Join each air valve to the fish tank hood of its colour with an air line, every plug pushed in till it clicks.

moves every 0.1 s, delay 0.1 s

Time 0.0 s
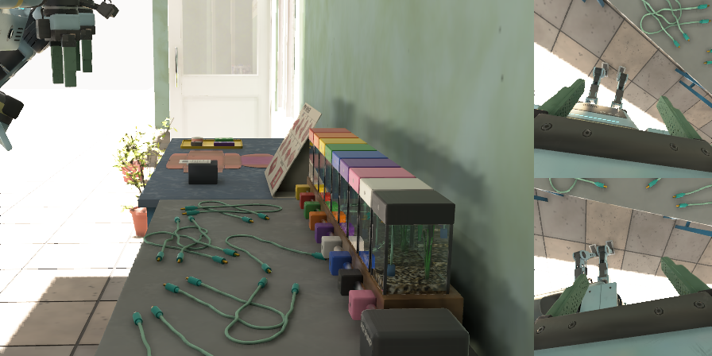C511 R401515593499600500546500411110e358483533 L390511666499600500545500411110e348486724

hold
R500498500e507503497 L500498500e503502500
R499492500e518505492 L499492500e508503500
R499485499e522501490 L499484499500500499500e510499499
R500479499501500499500e520494492 L499478499e508493497
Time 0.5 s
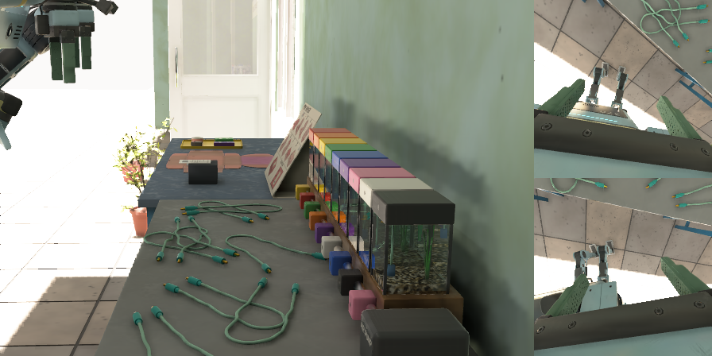C511 R401511593500600500546500411110e364484531 L390507666500600500545500411110e351486724

R499473500e515488496 L499473500e504485494
R498475500e510484498 L499475500501500500500e499481494
R499478500e506482498 L499477499e497479495
R499479499500500500500e504481498 L499479499e496478497
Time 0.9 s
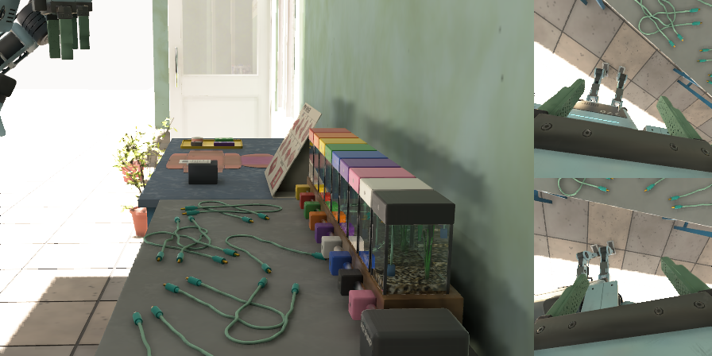C511 R400500593501600501546501411110e369477529 L389496666500600501545501411110e351478722

R500480499e502480498 L499480500500500499500e495479498
R500481500e501480498 L500481500e495480498
R499480500e500479498 L499480500e495480496
R499480500500500499500e499478498 L499480500e494480495
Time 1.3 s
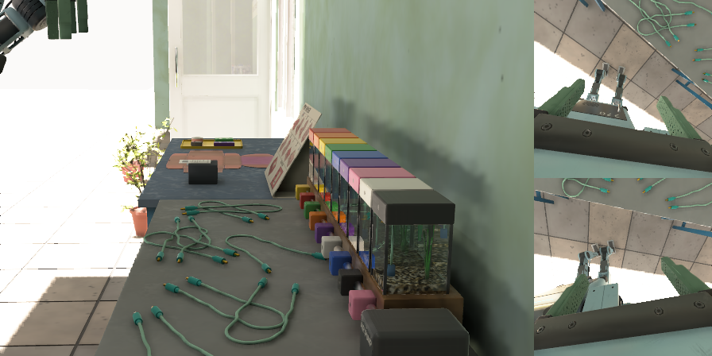C511 R400491593501600501546501411110e370468529 L389487666501600501545500411110e348469721

R500482500e499478499 L500481500e493480495
R502483501500500500500e499478500 L502484501e493482495
R503488501500500501500e500479500 L503489502500500501500e494485495
R504495502499500502500e502483500 L504496502499500502500e495490497
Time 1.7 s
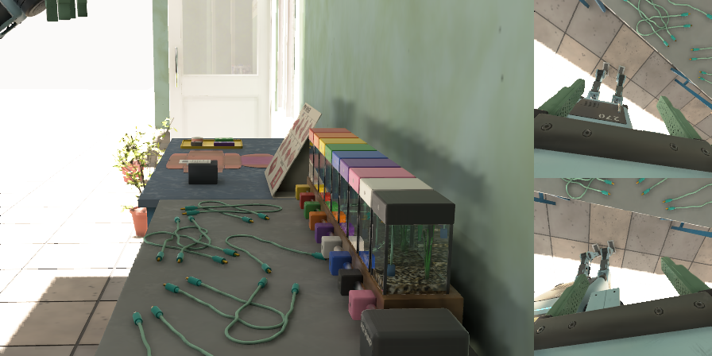C511 R400483593501600501546500411110e369458528 L389479666501600501545501411110e345461718

R504501502e503492501 L504502502
Re503500501
hold
hold
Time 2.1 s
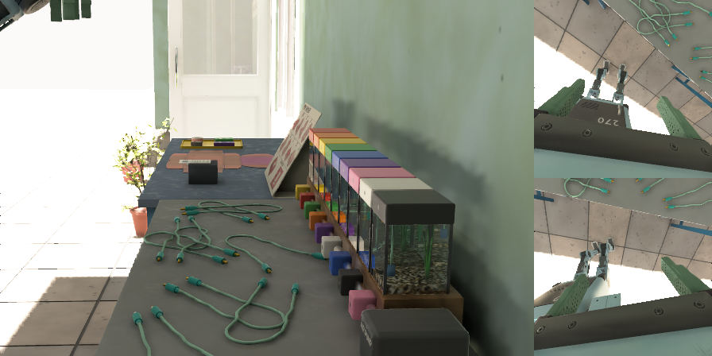C511 R401484594499600500546500411110e370457529 L391481667499600500545500411110e345460719

hold
B502499498
B509496491
B520491481
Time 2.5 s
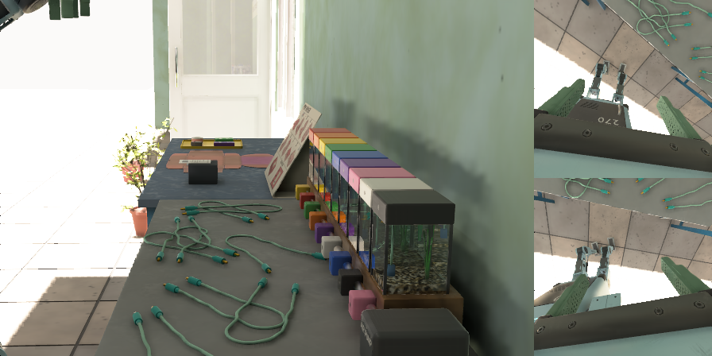C511 R401483592500600500545500411110e371456528 L391480666500600500544500410110e347460718

B531486471
B541481463
B548477456
B553475450
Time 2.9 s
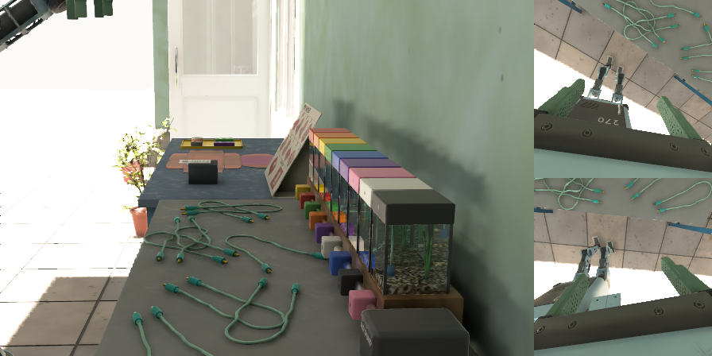C511 R415484582500600500535500406110e377457521 L413480656500600500534500406110e374460713

B556473447
B557473447
B555473448
B551475451
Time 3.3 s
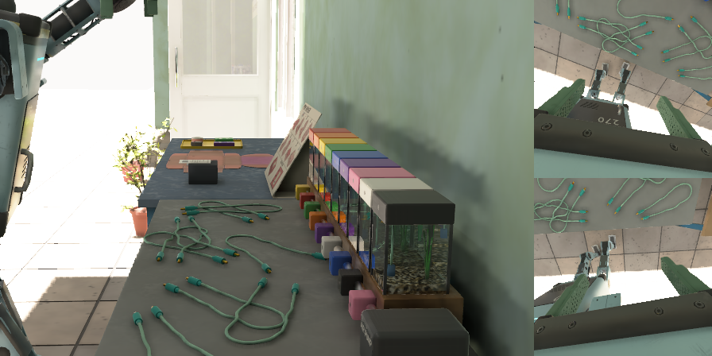C511 R432484565500600500519500402110e384457511 L443480638500600500518500402110e413460700

B545478457
B538482464
B529487472
B519492482
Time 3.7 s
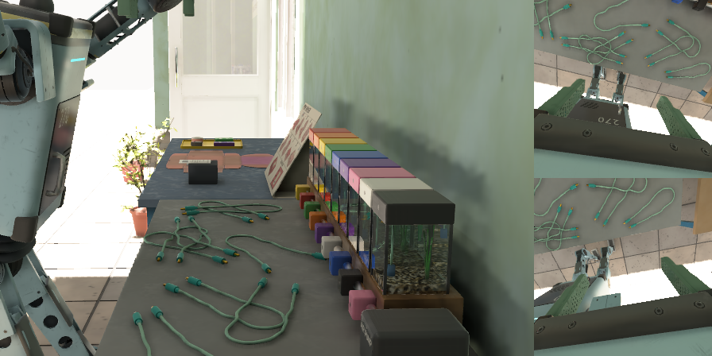C511 R443484550500600501507501400110e388457503 L461480621499600501507501400110e439460688

B508497493
hold
hold
hold
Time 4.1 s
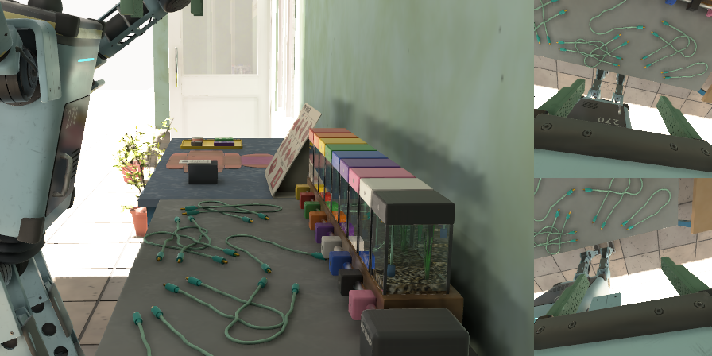C511 R442483549500600500506500400110e389456502 L462480620500600500505500400110e441460686

hold
hold
hold
hold
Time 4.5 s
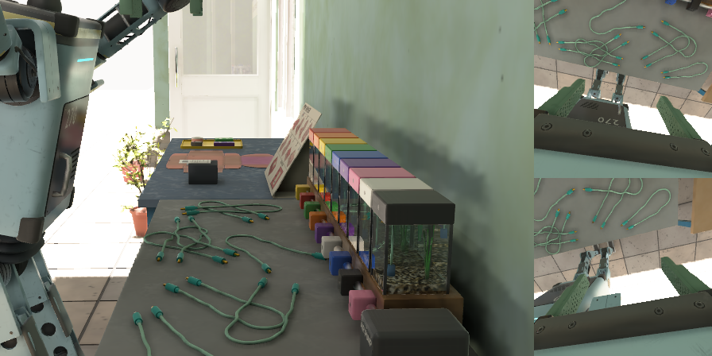C511 R443484549500600500506500400110e389457502 L463480620500600500505500400110e441460686

hold
hold
hold
hold
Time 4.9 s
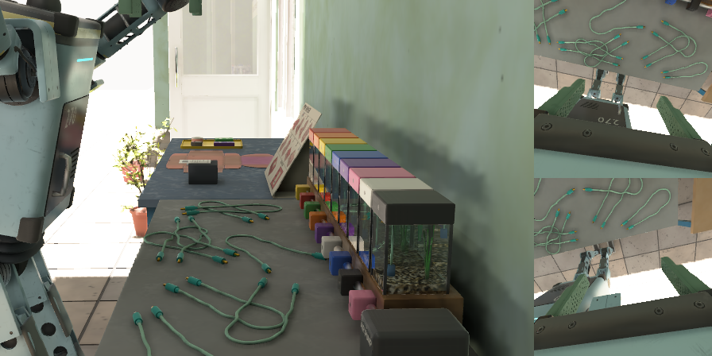C511 R443484549500600500506500400110e389456502 L463480620500600500505500400110e441460686

R500501501502501500500
R500503502505503501500
R500505503507505502500
R500507504509507502500e497508494
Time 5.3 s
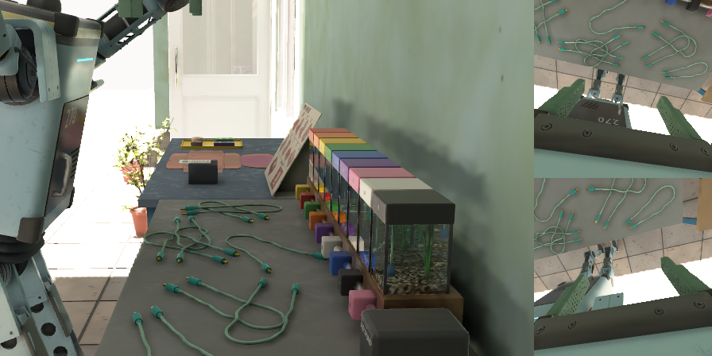C511 R443485550498600507502507400110e389458500 L462480620500600500505500400110e441460686

R501508505512509503500e495509493
R501508507514511504500e496513491
R501508509516512505500e497516489
R502508511519514506500e498519488
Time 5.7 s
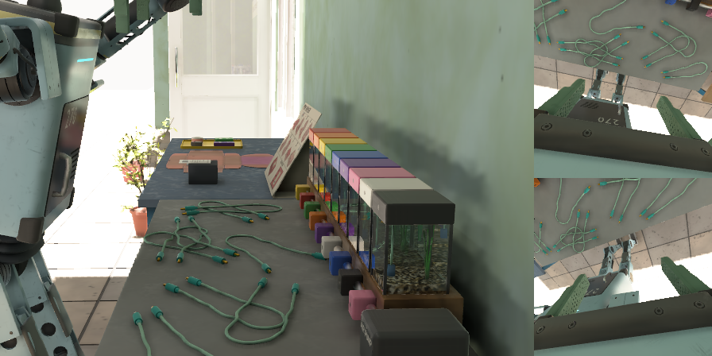C511 R443488553495596528485527405110e387464496 L462480620500600500505500400110e442460686

R503507513521516508500e497522487
R504506514523517511500e499524487
R505503516525517513500e500527487
R507500517526518516500e500528488
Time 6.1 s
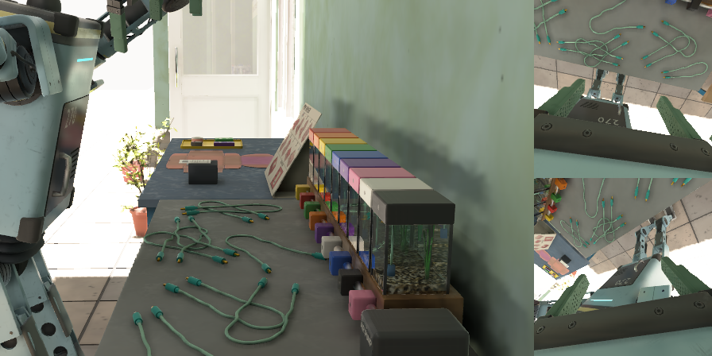C511 R445490559493579561456552427110e386474491 L462480620500600500505500400110e441460686

R509499517527519520500e503533488
R512494517529519523500e504535489
R517491515531518526500e505537490
R523490513532517529500e509539492
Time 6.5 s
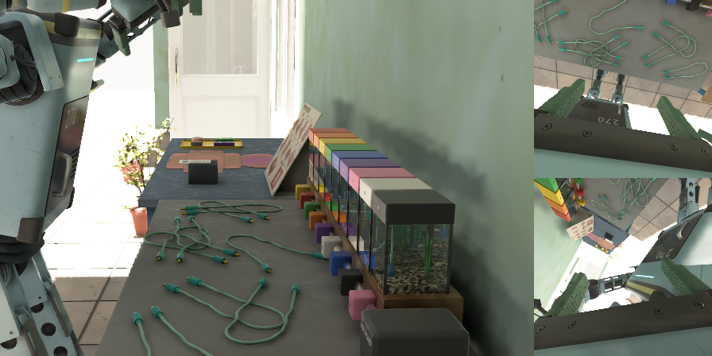C511 R451488567493542590421553469110e388489486 L462480620500600500505500400110e442460686

R530489510533517532500e510541495
R539492506534516535500e514544497
R547496503534515537500e516545500
R553503501533513540500e520543504
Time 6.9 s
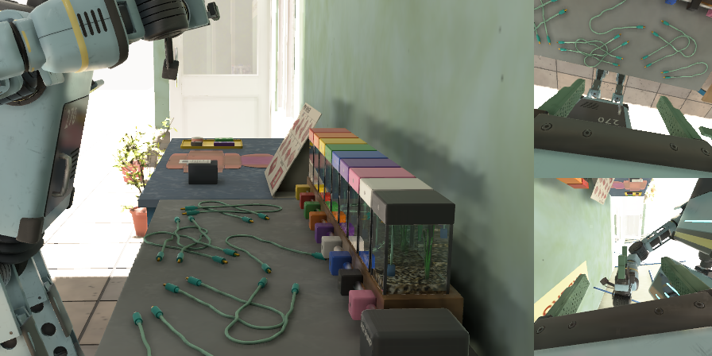C511 R467485569508491599401509509110e394508485 L463480620500600500505500400110e441460686

R556512502532511542500e521542507
R558523505530509543500e522540510
R559535508527508543500e522538513
R557546513524508543500e523537516
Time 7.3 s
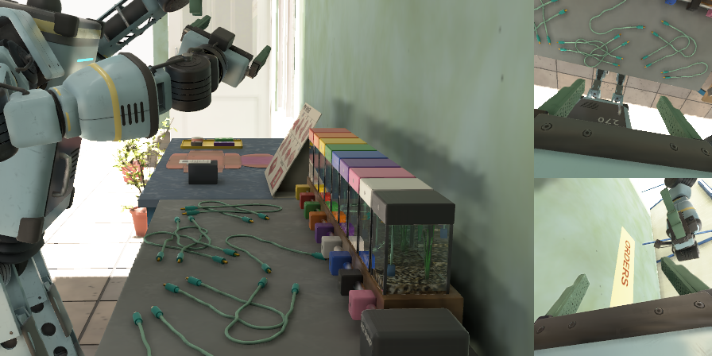C511 R492494572538463585420441510110e404526489 L463480620500600500505500400110e441460686

R553558519520507543500e522535518
R547569525515506542500e523533521
R539574531512506541500e522529522
R529580537509505541500
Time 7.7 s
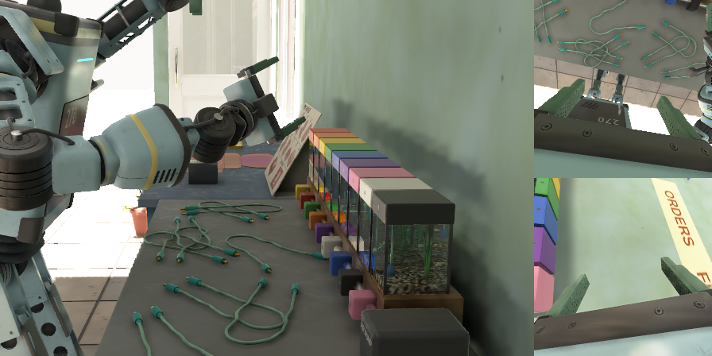C511 R513523583566477572473404494110e415541498 L463480620500600500505500400110e441460686

R517580541505503540500
R508576539502503538500
R501568532500503536500
R497559521498504534500
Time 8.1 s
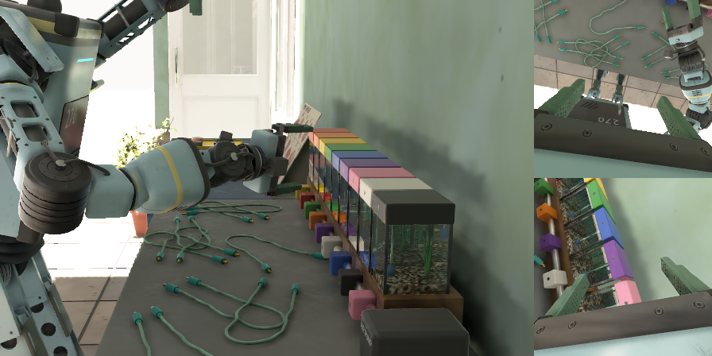C511 R518556600571514568530405488110e423550508 L463480620500600500505500400110e441460686

R495547509496505532500
R493539499495506530500
R491531491494506527500
R488526487493506525500
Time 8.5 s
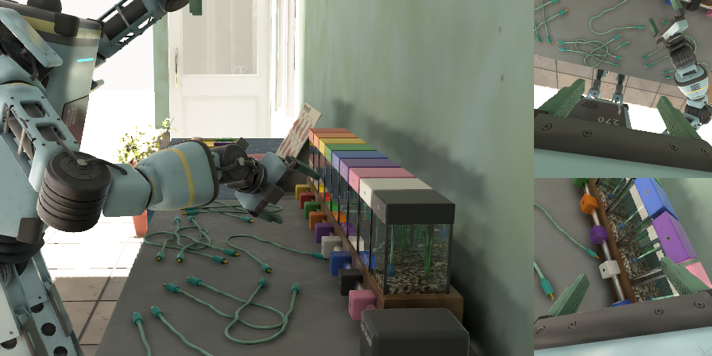C511 R514574601562550561568428490110e428548511 L463480620500600500505500400110e441460686

R485521485493506524500
R483517485494505523500
R481514486494504522500
R480512487494503520500
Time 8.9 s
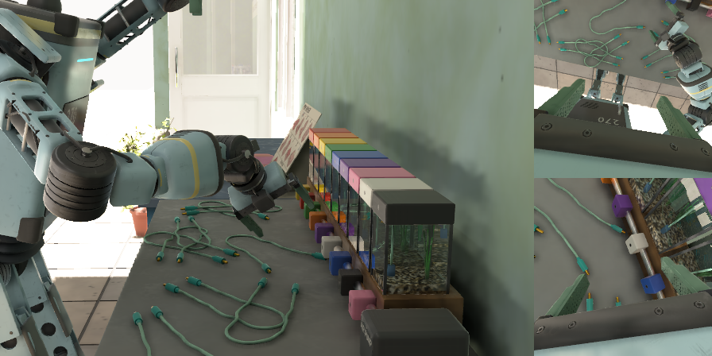C511 R507583594544574550589455489110e430544510 L463480620500600500505500400110e441460686

R479509488494503519500
R480505488494502517500
R480504489495502515500
R481502490495501514500
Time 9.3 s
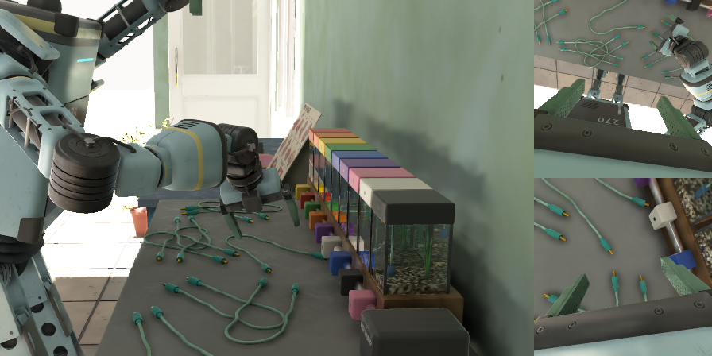C511 R498585589524587542597478489110e432541509 L463480620500600500505500400110e441460686

R483501491495501513500e504492500
R486500492496501511500e504492499
R488500493497500509500
R489500495497500507500
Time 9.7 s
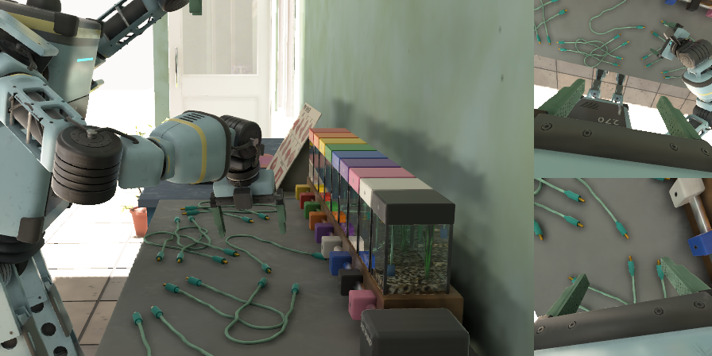C511 R491586585509593536599495489110e433539509 L463480620500600500505500400110e442460686

R492498496498500505500
R494499497499500503500
R497500498499500502500
hold
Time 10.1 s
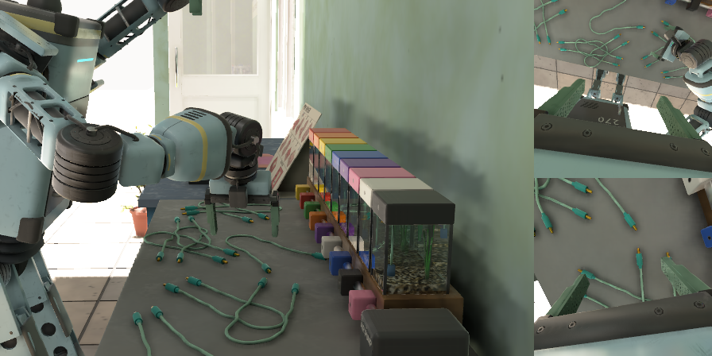C511 R488585584504594534599500489110e433538509 L462480620500600500505500400110e442460686

hold
R506507500500500500460 L495510510500503499460e499496517
R512514500500500500460 L490521521500506497460e496493538
R515521501500500500460 L486530531500508496460e491492552
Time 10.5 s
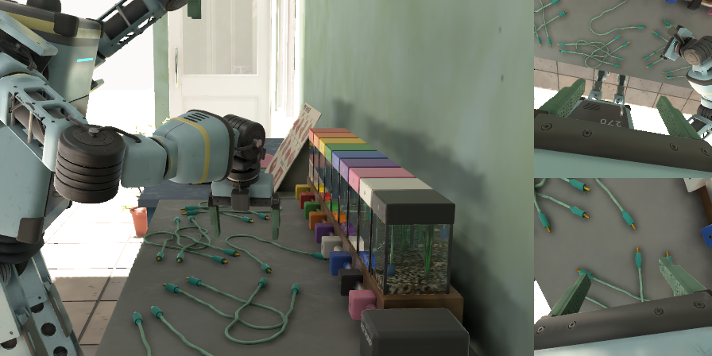C511 R491588584504594534599500489090e434539511 L460484624502600500501500400094e441458694

R517525501500500500460 L483536537500510496460e492498555
R515524500500500500460 L480539541500511496460e495509557
R509522499500500500469e503507506 L479543542499512495460e496520556
R504513499e500504503 L478543543499513495500e494524555
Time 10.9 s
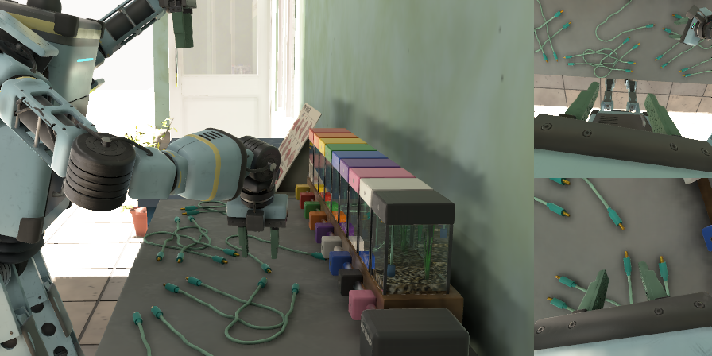C511 R497599584503594534599501489032e436543515 L453502642509600498485500401066e438462719

R502502500 L478542543499513495500e489525553
L478544543499512495500
L479542542499511496500
L482535536500510497500e485533539
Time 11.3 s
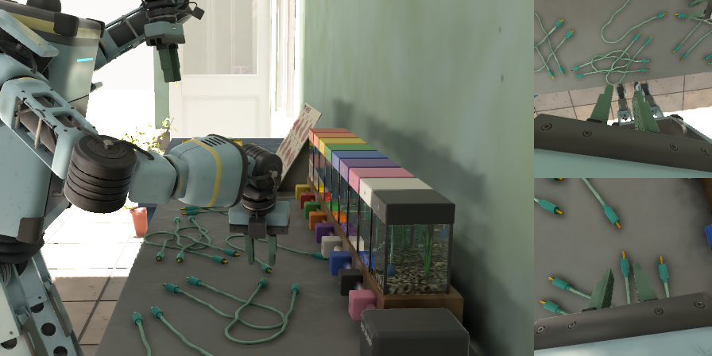C511 R497600584504594534599500489030e436543515 L443520661517598493467499406030e432474742

L486527527500507497500
L493515515500504498500
L497505505
hold
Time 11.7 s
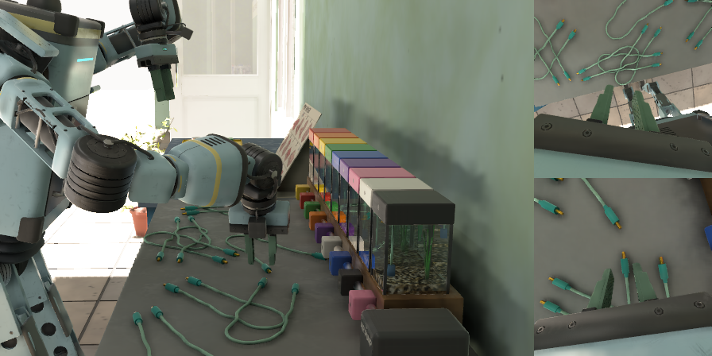C511 R497600584504594534599500489030e436543515 L440528669519598491460500409030e428482751

hold
R501508501500504500500
R501516502500507500500
R500520502500506500500
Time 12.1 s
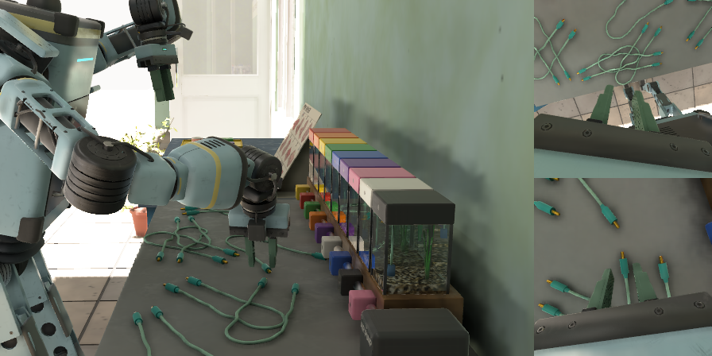C511 R497603584505594534599501483030e436545516 L440528669519598492460500408030e428482751

R501519501
R500518500500501500500
R500515500
R500508500
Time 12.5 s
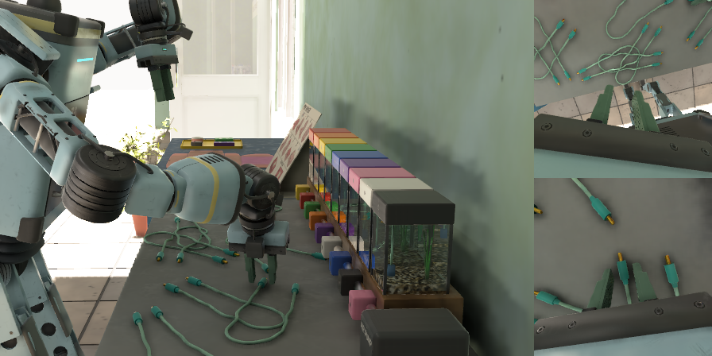C511 R498611585506594534598501480030e435548517 L440528669519598492460500408030e428482751

hold
R500500500
hold
R500500500500500500470
hold
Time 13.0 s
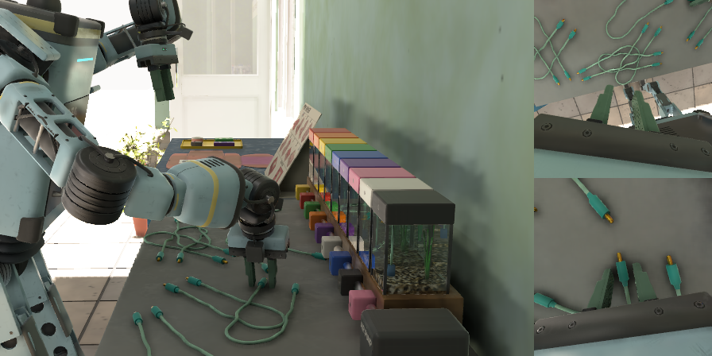C511 R498612585506594534598501480026e435548518 L440528669519598492460500408030e428482751

hold
hold
hold
hold
R501489498500503500500
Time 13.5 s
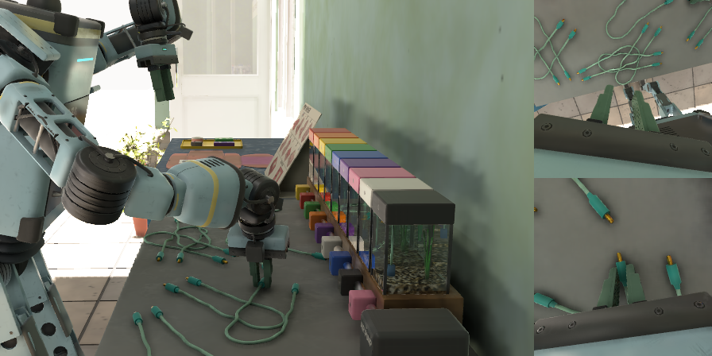C511 R498612585506594534598500480012e435548518 L440528669519598492460500408030e428482751

R503479495500507499500
R509478488500516499500
R513484482501525500500
R515489477502529500500
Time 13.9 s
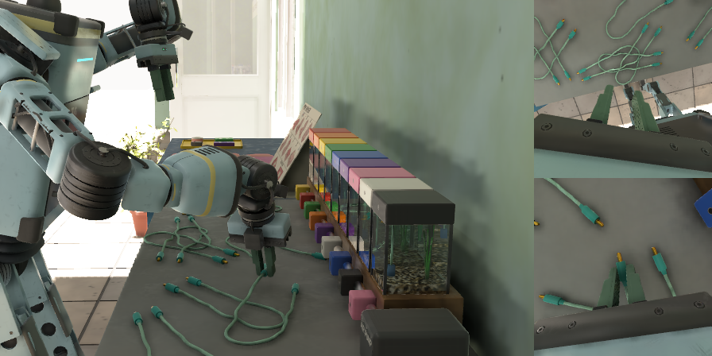C511 R501603580515594532591500458012e433545513 L440528669519598492460500408030e428482751

R516494476501530499500
R516497477500531499500
R516497477501531499500
R517498477501531499500e499498498
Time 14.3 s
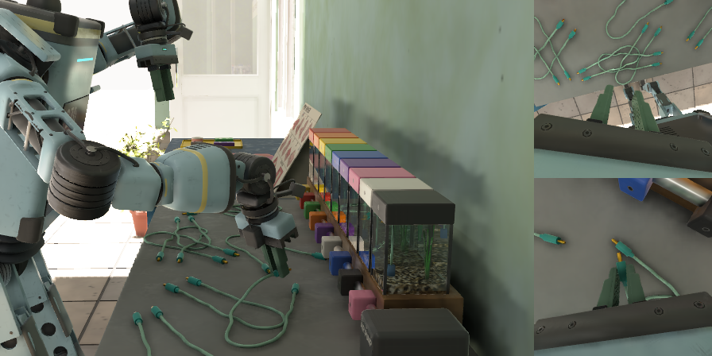C511 R508601569529593523562500421012e430545511 L440528669519598492460500408030e428482751

R518499477501531500500
R519499478500530499500
R520500481500528499500
R521500487500522499500
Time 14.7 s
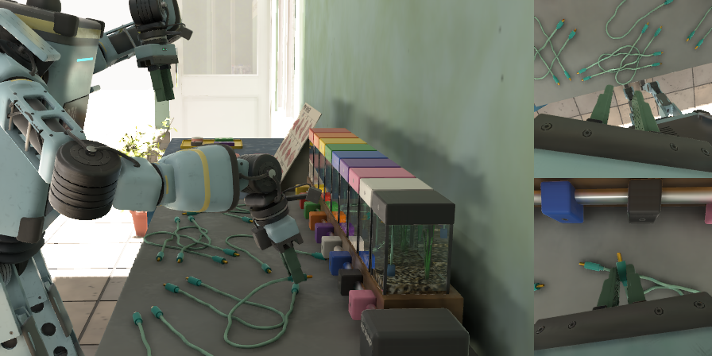C511 R516601560537593508521501402012e432545513 L440528669519598492460500408030e428482751

R520501493500515500500
R512501498500508500500
hold
hold
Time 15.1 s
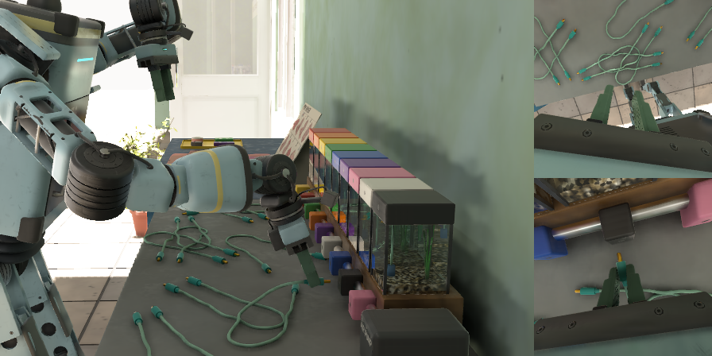C511 R522601558538593503506501400012e435546516 L440528669519598492460500408030e428482751

hold
R504500497
R508500494
R509499496
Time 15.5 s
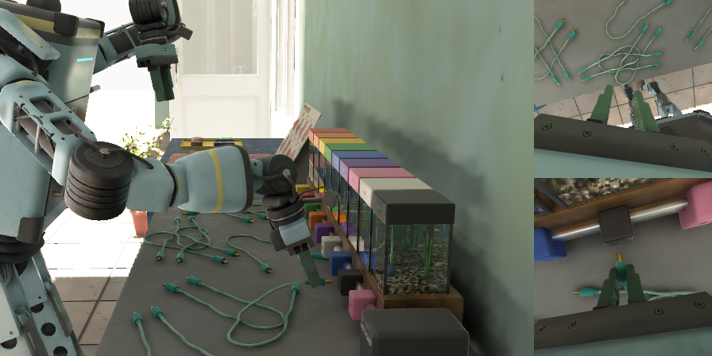C511 R524601557538593503507500400012e436546517 L440528669519598492460500408030e428482751

R507499499
R506500500
R506500500
R507500500
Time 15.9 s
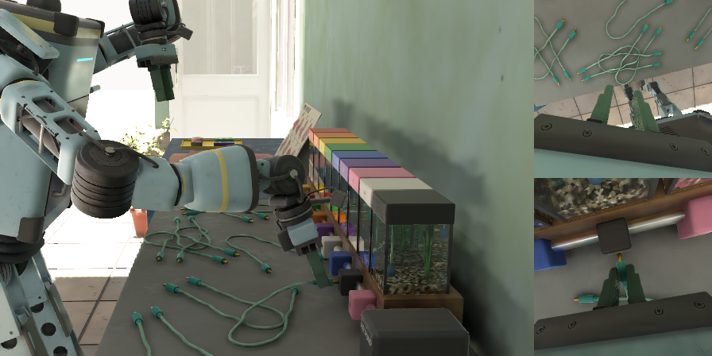C511 R527601556538593503507501400012e438546519 L440528669519598492460500408030e428482751

R507500500500500499500
R505500500
hold
hold
R509499501
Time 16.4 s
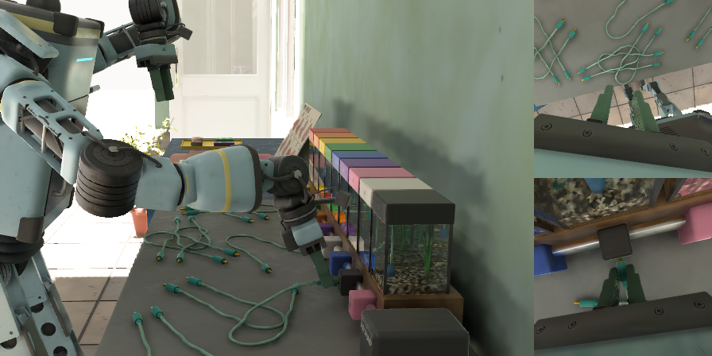C511 R528601556538592503507501400012e438546520 L439528669519598492460500408030e428482751

R515499501500500498500
R516499501500500495500
R517499501500500492500
hold
